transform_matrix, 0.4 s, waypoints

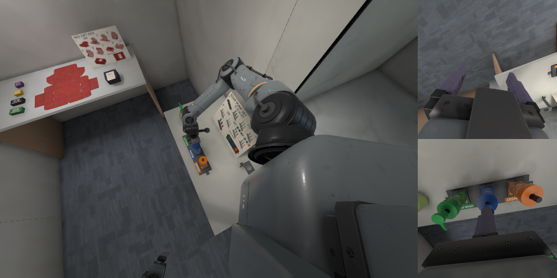R 326 -401 202, -1 0 -100, -59 81 0, 0. L 315 234 314, 0 0 -100, 0 -100 0, 94. Base. Head -80 66. Camera 171 -59 1073, 7 -40 -91, -98 -18 0
right matrix: -0.810 -0.586 -0.005 0.326 -0.586 0.810 0.002 -0.401 0.003 0.004 -1.000 0.202; gripper: 0.000
left matrix: 1.000 0.000 0.001 0.315 0.000 -1.000 -0.001 0.234 0.001 0.001 -1.000 0.314; gripper: 0.094
base: 0.000 0.000 0.000
head: -1.394 1.153

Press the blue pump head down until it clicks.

right matrix: -0.810 -0.587 0.000 0.320 -0.587 0.810 0.003 -0.399 -0.002 0.002 -1.000 0.183; gripper: 0.004
left matrix: 1.000 0.000 0.000 0.315 0.000 -1.000 0.000 0.235 0.000 0.000 -1.000 0.314
head: -1.392 1.153
